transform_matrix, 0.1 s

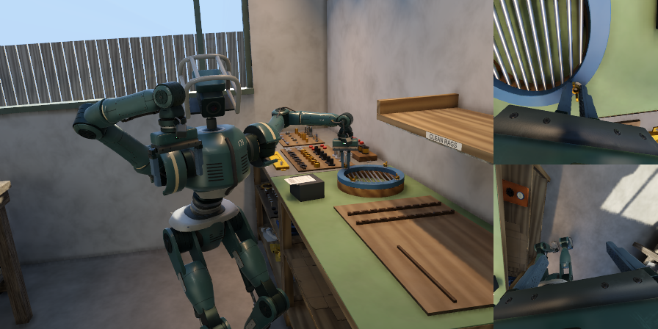R 383 -323 315, 0 0 -100, 0 -100 0, 110. L 133 629 76, 0 1 -100, -80 -59 -1, 14. Base. Camera 1287 -749 623, -78 56 -28, 59 80 -7
right matrix: 1.000 -0.001 0.001 0.383 -0.001 -1.000 0.000 -0.323 0.001 0.000 -1.000 0.315; gripper: 0.110
left matrix: 0.595 -0.804 0.003 0.133 -0.804 -0.595 0.011 0.629 -0.007 -0.008 -1.000 0.076; gripper: 0.014
base: 0.000 0.000 0.000

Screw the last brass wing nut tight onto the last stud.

right matrix: 1.000 -0.001 0.000 0.383 -0.001 -1.000 0.000 -0.323 0.000 0.000 -1.000 0.315
left matrix: 0.913 -0.407 0.006 0.133 -0.407 -0.913 0.006 0.629 0.003 -0.008 -1.000 0.076; gripper: 0.046
